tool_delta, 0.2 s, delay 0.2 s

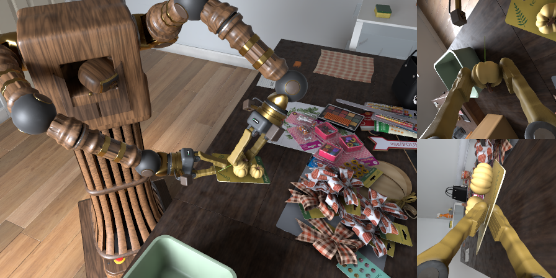R 29 702 695, 97 22 14, -21 98 -4, 0. L 71 590 607, -53 78 -32, 59 62 53, 39. Camera 787, -1 65 76, 100 1 0

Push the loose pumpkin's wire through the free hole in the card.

R500500500500500500500 L541569444506486588495
